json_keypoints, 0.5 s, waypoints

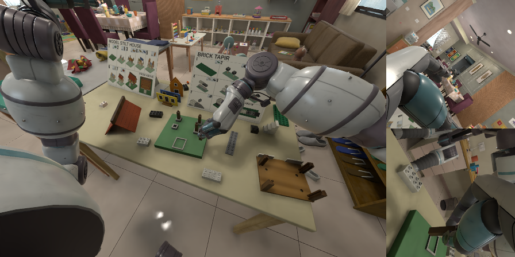R 516 184 113, -21 60 -77, -97 -22 9, 0, tips 21 45 153, 24 72 155, 9 55 79. L 506 662 438, 96 27 4, 27 -95 -17, 119, tips 21 13 152, 30 -130 154, 6 -130 154. Base. Head 34 48. Camera 247 44 456, 56 37 -74, 56 -83 0
{"right": {"points": [541.1, 111.0, 204.9, 526.1, 185.7, 111.7, 506.7, 181.3, 113.4], "thumb": [21.1, 44.8, 153.0], "index": [24.1, 72.4, 154.6], "middle": [8.6, 55.2, 79.5]}, "left": {"points": [390.9, 628.8, 433.8, 525.4, 595.8, 426.0, 487.2, 727.2, 450.2], "thumb": [21.4, 13.5, 151.9], "index": [29.9, -129.6, 153.6], "middle": [5.8, -130.1, 154.5]}, "base": [0.0, 0.0, 0.000], "head": [0.589, 0.831]}

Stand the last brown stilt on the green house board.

{"right": {"points": [561.6, 232.6, 210.0, 544.4, 307.4, 117.1, 525.0, 302.7, 119.2], "thumb": [22.7, 58.6, 148.9], "index": [26.0, 59.5, 150.2], "middle": [8.6, 54.7, 79.5]}, "left": {"points": [390.9, 629.3, 433.5, 525.2, 596.0, 425.9, 487.4, 727.5, 450.1]}}
